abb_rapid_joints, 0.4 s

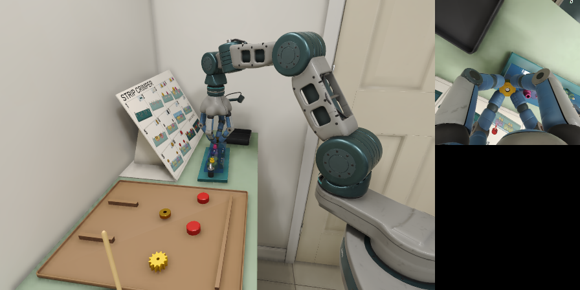R joints 43 -9 30 77 0 73 -113, 548 -365 862, 0 0 -100, 20 98 0, 21, tips 0 -20 156, 20 0 156, 0 20 156, -20 0 157. Torso joints 449. Base. Camera 377 441 1232, 18 -88 -44, -98 -20 0
MoveAbsJ [43.3,-8.8,29.6,77.0,-0.3,73.5,-112.7], vmax, fine, tool0;
g_MoveTo 21.2;
Set_thumb [0.0,-19.9,155.9];
Set_index [19.8,0.0,156.2];
Set_middle [0.0,20.3,155.9];
Set_ring [-20.1,0.0,156.6];
Set_torso [448.7];
Set_base [0.0,0.0,0.0];

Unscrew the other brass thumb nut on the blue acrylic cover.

MoveAbsJ [45.0,-11.1,29.8,76.7,-0.1,73.7,-127.9], vmax, fine, tool0;
g_MoveTo 23.3;
Set_thumb [0.0,-22.2,156.1];
Set_index [22.0,0.0,156.3];
Set_middle [0.0,22.5,156.0];
Set_ring [-22.5,0.0,156.8];
